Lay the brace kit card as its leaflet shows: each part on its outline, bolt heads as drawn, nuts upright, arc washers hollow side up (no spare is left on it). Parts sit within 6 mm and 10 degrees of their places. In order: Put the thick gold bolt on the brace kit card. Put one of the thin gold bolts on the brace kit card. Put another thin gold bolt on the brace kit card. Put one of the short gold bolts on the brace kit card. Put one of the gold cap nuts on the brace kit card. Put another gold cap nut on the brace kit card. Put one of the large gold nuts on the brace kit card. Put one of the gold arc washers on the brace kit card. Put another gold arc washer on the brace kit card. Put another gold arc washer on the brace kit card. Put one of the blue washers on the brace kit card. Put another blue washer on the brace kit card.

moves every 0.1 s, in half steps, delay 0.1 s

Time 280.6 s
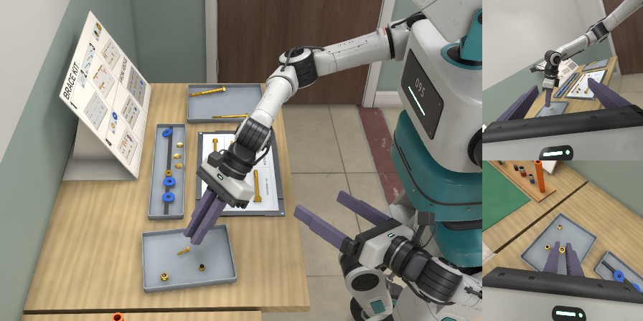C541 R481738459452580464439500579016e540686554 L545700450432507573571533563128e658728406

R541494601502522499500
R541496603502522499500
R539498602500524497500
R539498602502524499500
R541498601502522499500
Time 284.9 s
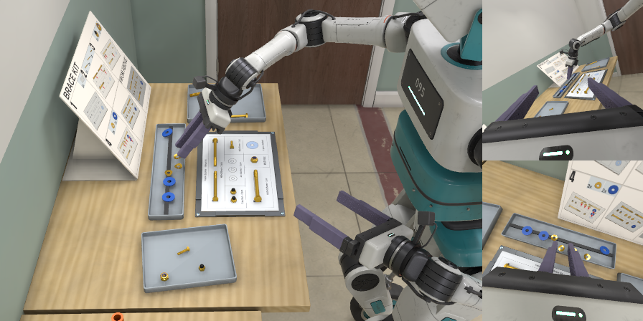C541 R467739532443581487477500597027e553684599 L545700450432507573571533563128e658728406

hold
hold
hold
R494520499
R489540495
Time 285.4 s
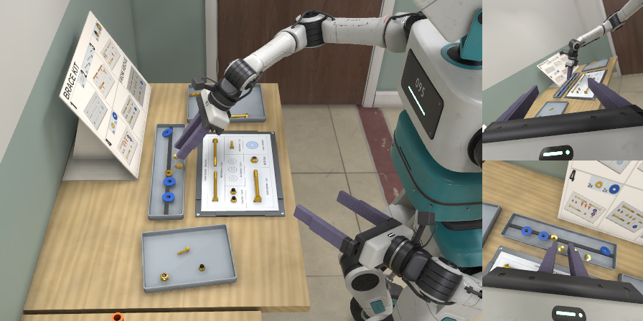C541 R466740532443581487478500597027e553685598 L545699450432507573571533563128e658728406

R487544495
R488536496
R492526499
R494516499
hold
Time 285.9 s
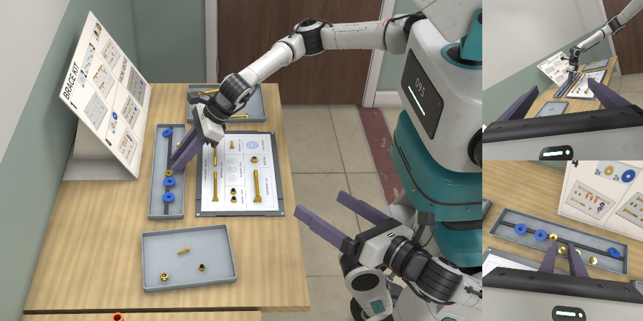C541 R463750531443581487478500597027e552689595 L545699450432507573571533563128e658728406

R500502500
hold
hold
R500500500500500500473
hold
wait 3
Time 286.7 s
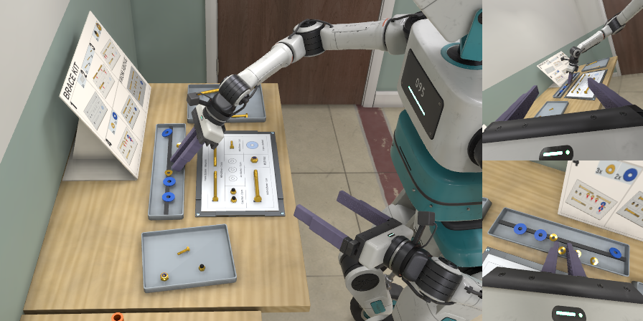C541 R463750531443581487478500597019e552689595 L545699450432507573571533563128e658728406

hold
R500496500
R500488500
R500474500
R500462500
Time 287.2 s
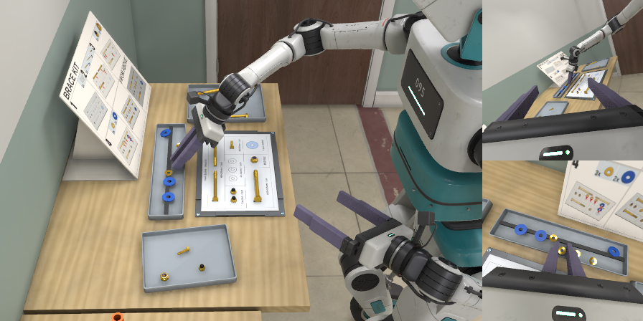C541 R463748531443581487478500597019e552689595 L545699450432507573571533563128e658728406

R500460500
R500468500
R500480500
hold
R500498500
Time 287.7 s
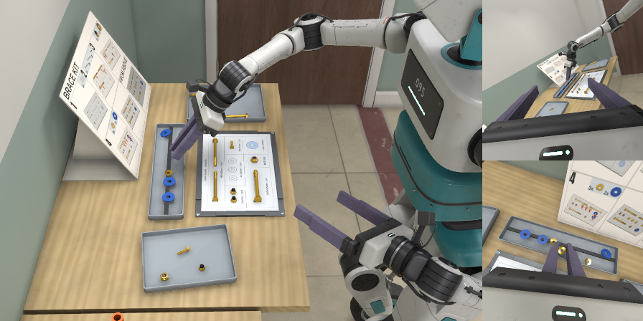C541 R463740531443581487478500597019e551685596 L545699450432507573571533563128e658728406

hold
hold
R506498501500504500500
R514496502500510500500
R523494506500518500500e501494504
R530492508500524500500
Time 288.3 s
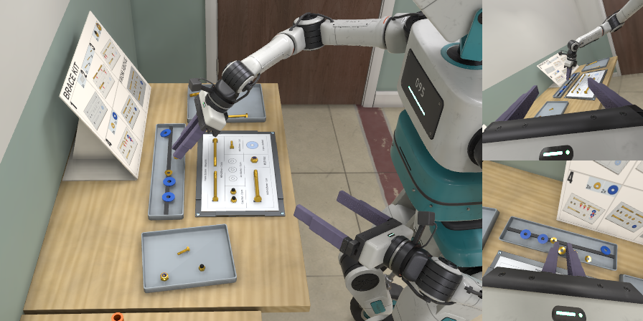C541 R465740531443581490483500599019e551685596 L545699450432507573571533563128e658728406

R536492509500528500500
R541494510502532499500
R541494510502534499500
R542494512500534500500
R542494512500534500500
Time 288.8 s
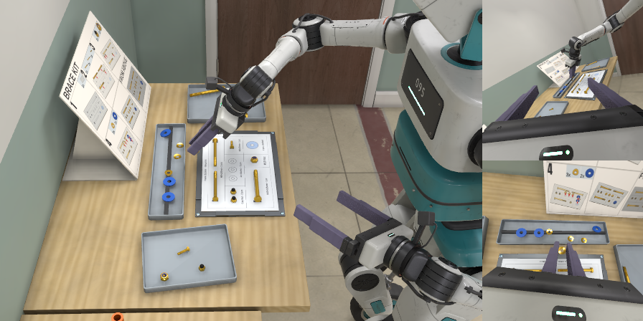C541 R476737534442581507512500599019e551685595 L545699450432507573571533563128e658728406

R541496510500532500500
R543498509500532500500
R543500509500534500500
R541504510502534499500e487498478
R543508509500534497500e486490480
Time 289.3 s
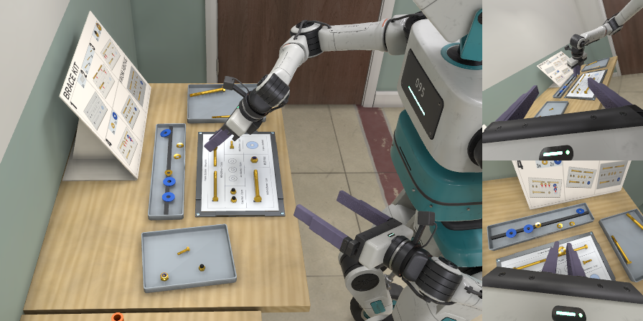C541 R488737537446581524542501591019e550688591 L545699450432507573571533563128e658728406

R544512511499534498500e487488482
R541520510500532500500e489492481
R533536509502526499500e491496484
R525546507502518499500e494498487
R514544502499510498500e495494493
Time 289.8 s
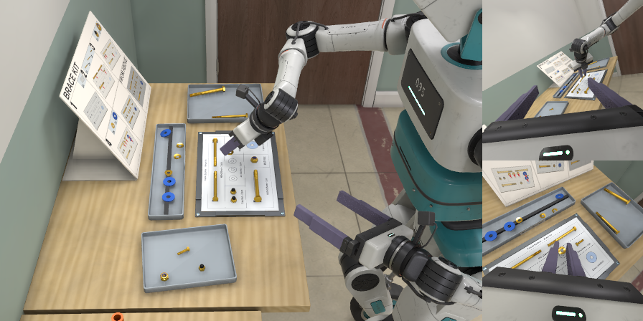C541 R498743539456581539566500576019e546686586 L545700450432507573571533563128e658728406

R503532500e495490496
R500520500e495488496
R500510500e496490498
R500504500e498492501
hold
